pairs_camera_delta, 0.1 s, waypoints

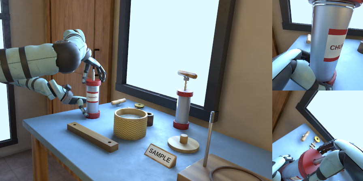R -192 -45 1026, -6 97 23, 76 -10 64, 77, tips 13 -5 105, 18 84 106, 4 85 105. L -205 102 1063, 64 75 -16, -44 19 -88, 61, tips 13 -4 104, 18 -77 105, 3 -78 105. Base. Camera 387, 7 -97 -24

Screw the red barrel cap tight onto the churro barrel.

R: position x=+0 y=+0 z=+0 rotation rx=+1.9 ry=-24.3 rz=-5.5 grip=-1 thumb thumb_x=+0 thumb_y=+0 thumb_z=+0 index index_x=+0 index_y=+0 index_z=+0 middle middle_x=-1 middle_y=+0 middle_z=+0 | L: position x=+0 y=+0 z=+1 rotation rx=+0.0 ry=+0.2 rz=+0.4 grip=-15 thumb thumb_x=+2 thumb_y=-27 thumb_z=-3 index index_x=+0 index_y=+17 index_z=-1 middle middle_x=+0 middle_y=+9 middle_z=-1 | base forward=+0 left=+0 turn_left=+0.0
